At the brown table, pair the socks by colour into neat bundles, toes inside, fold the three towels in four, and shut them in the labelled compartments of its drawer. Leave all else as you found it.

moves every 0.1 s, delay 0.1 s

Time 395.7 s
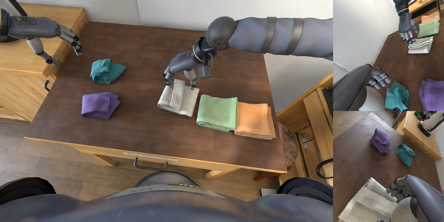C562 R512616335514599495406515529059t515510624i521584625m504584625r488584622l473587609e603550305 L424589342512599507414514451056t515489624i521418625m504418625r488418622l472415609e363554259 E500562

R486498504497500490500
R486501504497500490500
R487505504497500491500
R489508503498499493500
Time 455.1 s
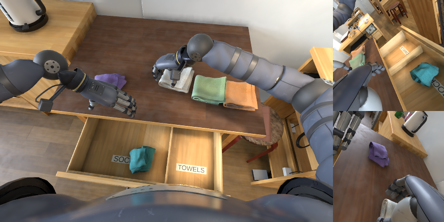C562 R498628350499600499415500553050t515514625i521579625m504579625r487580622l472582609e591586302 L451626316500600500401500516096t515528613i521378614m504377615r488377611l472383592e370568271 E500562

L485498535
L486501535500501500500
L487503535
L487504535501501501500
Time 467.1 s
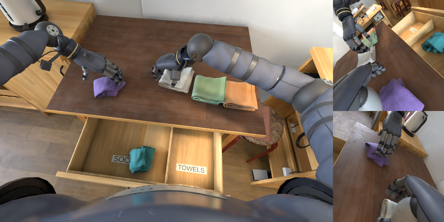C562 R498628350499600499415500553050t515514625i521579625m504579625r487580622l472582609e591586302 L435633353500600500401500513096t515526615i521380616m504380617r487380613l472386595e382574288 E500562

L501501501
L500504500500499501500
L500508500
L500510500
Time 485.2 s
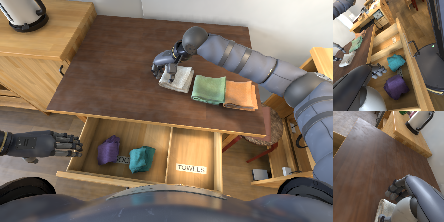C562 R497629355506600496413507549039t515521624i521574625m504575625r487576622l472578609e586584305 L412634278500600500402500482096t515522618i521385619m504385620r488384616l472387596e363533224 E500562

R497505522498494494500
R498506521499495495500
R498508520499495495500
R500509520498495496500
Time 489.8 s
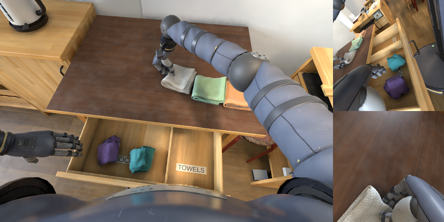C562 R502645373544588484417547531013t514525625i522553626m504552626r487549622l472552610e549577315 L412634278500600500402500482096t515522618i521385619m504385620r488384616l472387596e363533224 E500562

Rt502519496i498491497m501496498
Rt504532490i498484494m501493496
Rt505540484i498478490m501490494
Rt505539484i495479490m501488494
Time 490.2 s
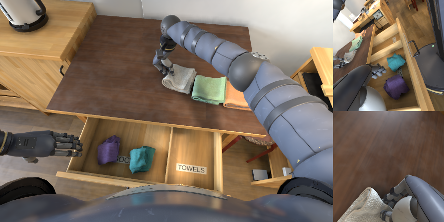C562 R502645373544589484417547531007t514528625i525549625m504551626r487548622l472549609e550577315 L412634278500600500402500482096t515522618i521385619m504385620r488384616l472387596e363533224 E500562

hold
Ri496479490
Rt506539483m497488494
hold
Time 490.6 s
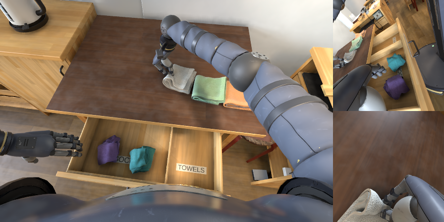C562 R502645373544589484417546531006t514530625i522550626m508550626r487548622l472549609e550577315 L412634278500600500402500482096t515522618i521385619m504385620r488384616l472387596e363533224 E500562

R500499500
R500497500t506539483m500486493
R501495501
R501492500500500499500
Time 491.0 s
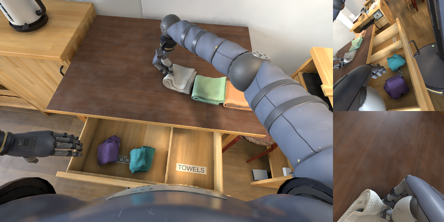C562 R502644373544589484417546531005t513530625i522550626m506550627r487548622l472549609e550577315 L412634278500600500402500482096t515522618i521385619m504385620r488384616l472387596e363533224 E500562

R501489500
R501488500499500499500e501490503
R500488499499500499500
R500488499500500498500
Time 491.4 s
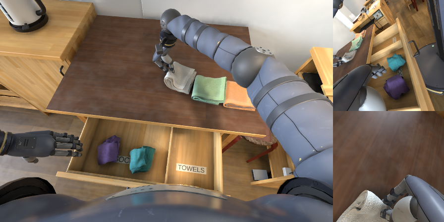C562 R503639373545588483418548531005t514530625i523550626m507550627r487548622l472549609e551574316 L412634278500600500402500482096t515522618i521385619m504385620r488384616l472387596e363533224 E500562

R501489499
R501490500499500499500
R501491500
R500493500
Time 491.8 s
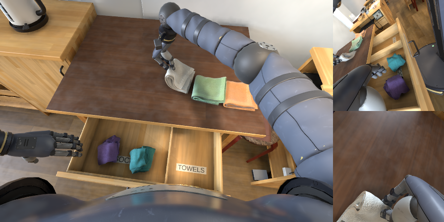C562 R503635373546587483419550531005t514530625i523550626m507550627r487548622l472549609e551572316 L412634278500600500402500482096t515522618i521385619m504385620r488384616l472387596e363533224 E500562

R500496500500500499500
hold
hold
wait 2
R500496500e500496500 L500496500e500496500
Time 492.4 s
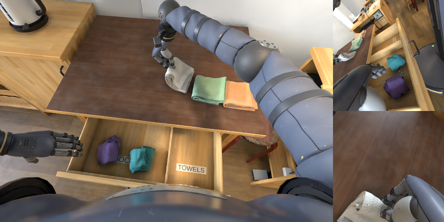C562 R503633373547586483419550531005t514530625i522550626m507550627r487548622l472549609e551571317 L412634278500600500402500482096t515522618i521385619m504385620r488384616l472387596e363533224 E500562

R500489500e500489500 L500489500e500489500
R501481500e500482500 L501482499e500483499
R501476499e501478500 L501476499e500478498
R500473499e501476501 L500473500e501475498
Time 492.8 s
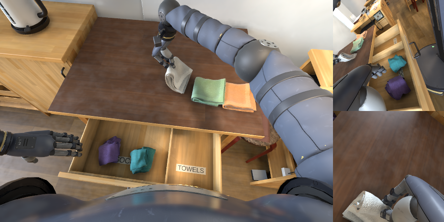C562 R503633373547586483419550530005t514530625i522550626m507550627r487548622l472549609e551570317 L412634278500600500402500482096t515522618i521385619m504385620r488384616l472387596e363533224 E500562

R500476500e500478501 L500476500e501477499
R501480500e500481500 L500481500e500481500
R500481500e500480500 L500481500e500481500
R500481500e499480500 L500481500e500481500
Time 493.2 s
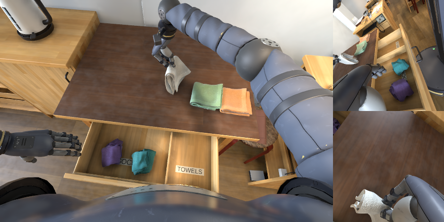C562 R503631373547586483419550531005t514530625i522550626m507550627r487548622l472549609e552570317 L412633278500600500402500482096t515522618i521385619m504385620r488384616l472387596e363532223 E500562

R500480500e499480500 L500480500e500480500
R500482500e499481500 L500482500e500481501
R500488500e498485499 L500489500e499485503
Re499493498 L500496500
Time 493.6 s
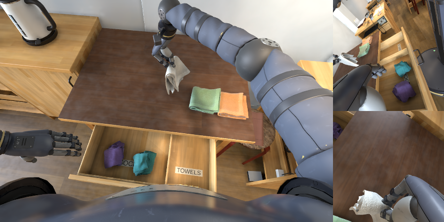C562 R503631373547586483419550531005t514530625i522550626m507550627r487548622l472549609e552570317 L412633278500600500402500482096t515522618i521385619m504385620r488384616l472387596e363532223 E500562

R500500500
hold
hold
hold
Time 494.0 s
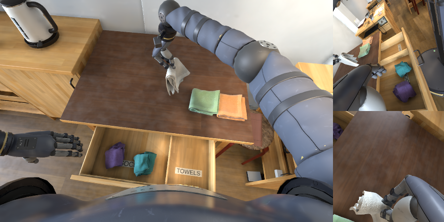C562 R503633373547586483419550530005t514530625i522550626m507550627r487548622l472549609e551571317 L412635278500600500402500482096t515522618i521385619m504385620r488384616l472387596e363533224 E500562

hold
hold
hold
hold
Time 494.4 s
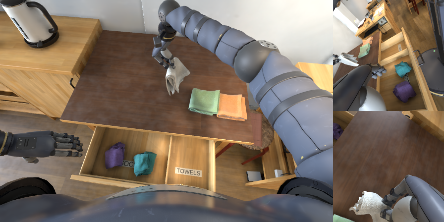C562 R503633373547586483419550531005t514530625i522550626m507550627r487548622l472549609e551571317 L412634278500600500402500482096t515522618i521385619m504385620r488384616l472387596e363533224 E500562

hold
hold
hold
hold
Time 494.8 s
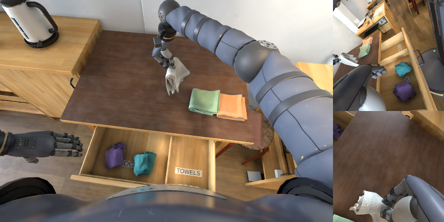C562 R503633373547586483419550531005t514530625i522550626m507550627r487548622l472549609e551571317 L412634278500600500402500482096t515522618i521385619m504385620r488384616l472387596e363533224 E500562

R500500493
R501499486500499500500
R502499479
R502499474499498500500
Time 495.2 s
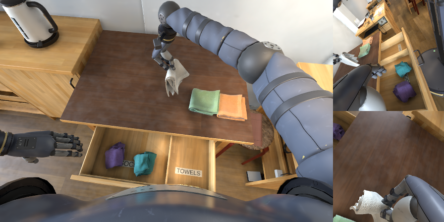C562 R503633370547586483419550530005t514530625i522550626m507550627r487548622l472549609e555572316 L412635278500600500402500482096t515522618i521385619m504385620r488384616l472387596e363533224 E500562

R502499471499498500500
R502499471500498500500
R502499471500498500500e521502497
R503499471499498500500
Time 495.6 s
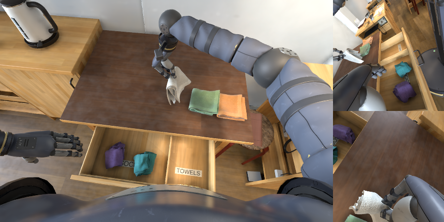C562 R504633358548587485418550528005t514530625i522550626m507550627r487548622l472549609e565575315 L412634278500600500402500482096t515522618i521385619m504385620r488384616l472387596e363533224 E500562

R503499472499498500500
R503500472499498500500
R503500471499498500500
R504500471499498500500
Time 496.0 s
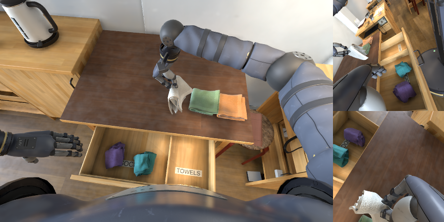C562 R505632345548587486417550525005t514530625i523550626m507550627r487548622l472549609e573576313 L412634278500600500402500482096t515522618i521385619m504385620r488384616l472387596e363533224 E500562

R504500472500498500500
R505500472
R506501472499498500500
R506501472
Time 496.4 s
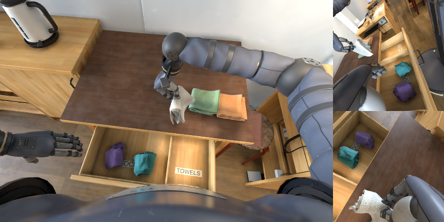C562 R507633332548587487416550523005t514530625i523550626m507550627r487548622l472549609e580578311 L412634278500600500402500482096t515522618i521385619m504385620r488384616l472387596e363533224 E500562

R507501472500498500500e512500495
R507501472500498500500
R507501473499498500500
R508502473
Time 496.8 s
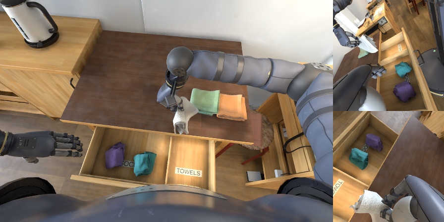C562 R510634318548587489415550520005t514530625i523550626m507550627r487548622l472549609e586580307 L412635278500600500402500482096t515522618i521385619m504385620r488384616l472387596e363533224 E500562

R509502473500498500500
R509502472
R509502473500498499500
R510502473499498499500
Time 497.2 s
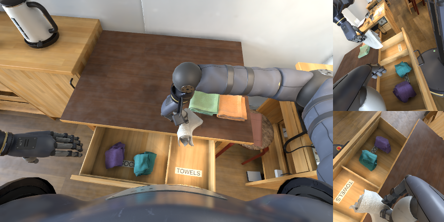C562 R514634306549587490415549517005t514530625i522550626m507550627r487548622l472549609e591582304 L412635278500600500402500482096t515522618i521385619m504385620r488384616l472387596e363533224 E500562

R510503473499498500500
R510504474
R510507475500498500500
R511510475
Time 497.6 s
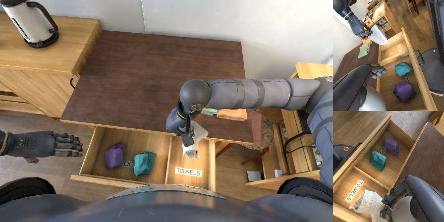C562 R518636294549587491415550515005t515530625i522550626m507550627r487548622l472549609e595584300 L412635278500600500402500482096t515522618i521385619m504385620r488384616l472387596e363533224 E500562

R511512476500498500500
R511514478
R511516480500499500500
R511518481499499500500
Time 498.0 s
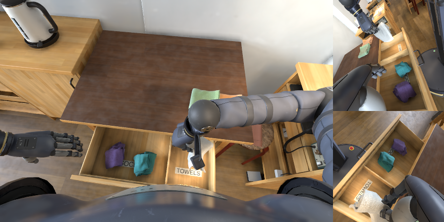C562 R522641285549587493414550513005t515530625i522550626m507550627r487548622l472549609e599587296 L412635278500600500402500482096t515522618i521385619m504385620r488384616l472387596e363533224 E500562

R511520484e509505489
R510522487500499500500
R508525490
R507526493
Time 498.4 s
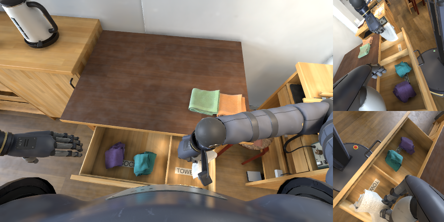C562 R527651277549587493414550511005t515530625i522550626m507550627r487548622l472549609e604591289 L412634278500600500402500482096t515522618i521385619m504385620r488384616l472387596e363533224 E500562

R506524495
R505521496
R503516499
R502510500
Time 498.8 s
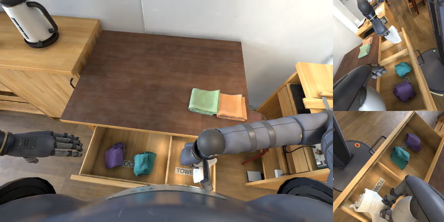C562 R530661275549587493414550511005t515530625i522550626m507550627r487548622l472549609e605593286 L412634278500600500402500482096t515522618i521385619m504385620r488384616l472387596e363533224 E500562

R501505500
hold
hold
hold
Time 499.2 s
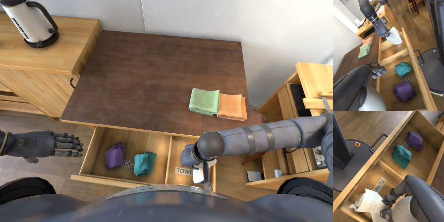C562 R530664275549587493414550511005t515530625i522550626m507550627r487548622l472549609e606594285 L412634278500600500402500482096t515522618i521385619m504385620r488384616l472387596e363533224 E500562

hold
hold
hold
hold
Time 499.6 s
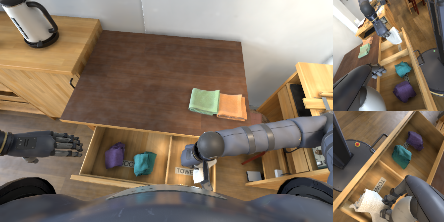C562 R530664275549587493414550511005t515530625i522550626m507550627r487548622l472549609e606594285 L412634278500600500402500482096t515522618i521385619m504385620r488384616l472387596e363533224 E500562

hold
hold
hold
hold
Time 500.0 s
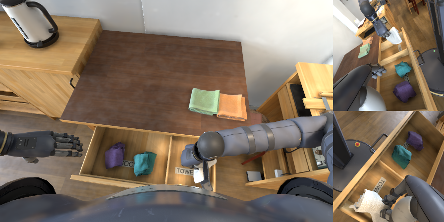C562 R530664275549587493414550511005t515530625i522550626m507550627r487548622l472549609e606594285 L412634278500600500402500482096t515522618i521385619m504385620r488384616l472387596e363533224 E500562

hold
hold
hold
R501503499
R503506499
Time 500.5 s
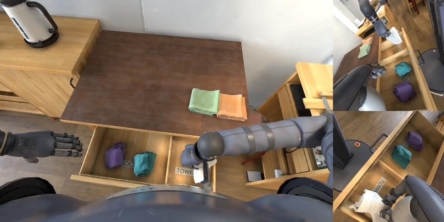C562 R530664275549587493414550511005t515530625i522550626m507550627r487548622l472549609e606594285 L412634278500600500402500482096t515522618i521385619m504385620r488384616l472387596e363533224 E500562

R506508499
R508510499
R508511499
R509511499
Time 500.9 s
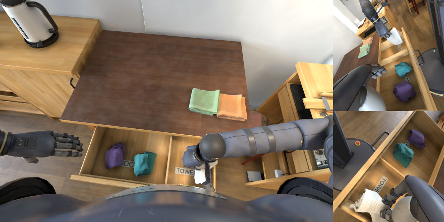C562 R533667275549587493414550511005t515530625i522550626m507550627r487548622l472549609e607594283 L412634278500600500402500482096t515522618i521385619m504385620r488384616l472387596e363533224 E500562

R509510499
R509510498
R509508498
R509507499
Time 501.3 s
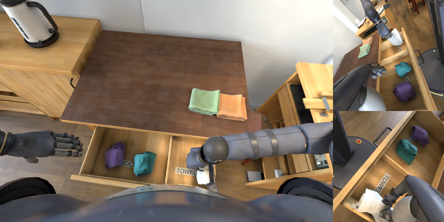C562 R536672274549587493414550511005t515530625i522550626m507550627r487548622l472549609e610594280 L412634278500600500402500482096t515522618i521385619m504385620r488384616l472387596e363533224 E500562

R506505500
R504503500
R499503500
R495504500
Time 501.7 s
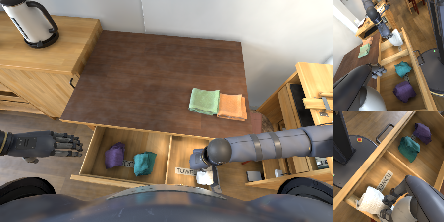C562 R539674274549587493414550511005t515530625i522550626m507550627r487548622l472549609e612593278 L412634278500600500402500482096t515522618i521385619m504385620r488384616l472387596e363533224 E500562

R490505501
R487506502
R487506502
R487507501e487507508
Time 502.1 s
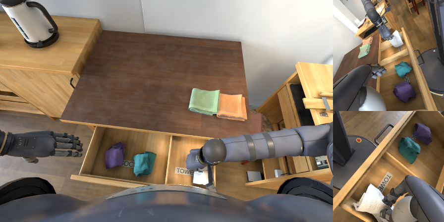C562 R536677275549587493414550511005t515530625i522550626m507550627r487548622l472549609e608596280 L412634278500600500402500482096t515522618i521385619m504385620r488384616l472387596e363533224 E500562

R488508501
R488508502
R488509501
R489510501
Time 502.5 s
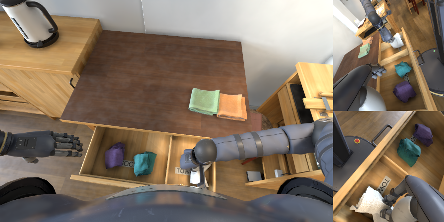C562 R530680275549587493414550511005t515530625i522550626m507550627r487548622l472549609e602600282 L412634278500600500402500482096t515522618i521385619m504385620r488384616l472387596e363533224 E500562

R491509501
R492508501
R494506501
R496504501
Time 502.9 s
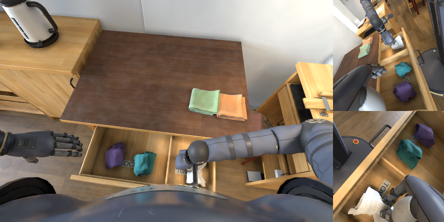C562 R526684276549587493414550511005t515530625i522550626m507550627r487548622l472549609e598603283 L412634278500600500402500482096t515522618i521385619m504385620r488384616l472387596e363533224 E500562

hold
R500501500
hold
hold
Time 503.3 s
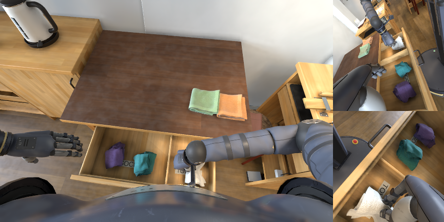C562 R525685276549587493414550511005t515530625i522550626m507550627r487548622l472549609e597604283 L412634278500600500402500482096t515522618i521385619m504385620r488384616l472387596e363533224 E500562

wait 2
R498500500
R495501501500500501500
R491503501501500502500
R489504501501500503500
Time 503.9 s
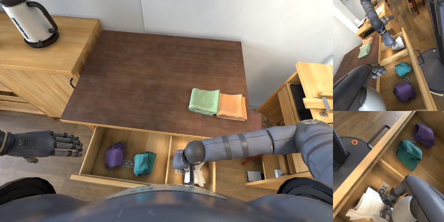C562 R523686276548587493414549512005t515530625i522550626m507550627r487548622l472549609e596604283 L412634278500600500402500482096t515522618i521385619m504385620r488384616l472387596e363533224 E500562

R489505501501500505500
R490506501501500507500
R492508501501500508500
R494508501501500508500
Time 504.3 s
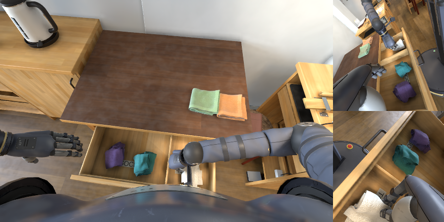C562 R518689277539592495409540512005t515530625i523551626m507550627r487548622l472549609e595606281 L412634278500600500402500482096t515522618i521385619m504385620r488384616l472387596e363533224 E500562

R496508501501500508500
R498509500501500508500
R499509500501500509500
R499508500501500509500
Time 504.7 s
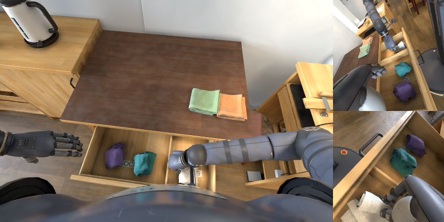C562 R516693277528596496405528513005t515531625i523551626m507551628r487548622l472549609e598607278 L412634278500600500402500482096t515522618i521385619m504385620r488384616l472387596e363533224 E500562

R500509500501500509500
R501510500501500508500
R501511500501500508500
R501511499501500509500
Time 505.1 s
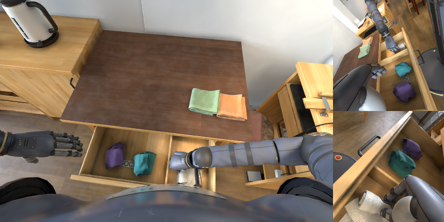C562 R515697277517598497402517513005t515531625i523552626m507551628r487548622l472549609e601607275 L412634278500600500402500482096t515522618i521385619m504385620r488384616l472387596e363533224 E500562

R503511499501500508500
R504510500501500506500
R503508499501500504500
R502506500501500503500
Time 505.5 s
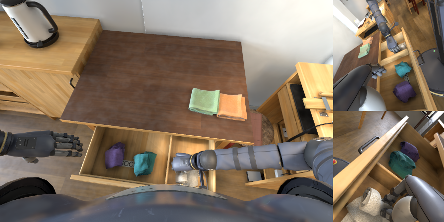C562 R516701277507600499401507513005t515532625i523552626m507551628r487548622l472549609e603607272 L412634278500600500402500482096t515522618i521385619m504385620r488384616l472387596e363533224 E500562

hold
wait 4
R502502500
R503502500500500498500
R504502500499500495500
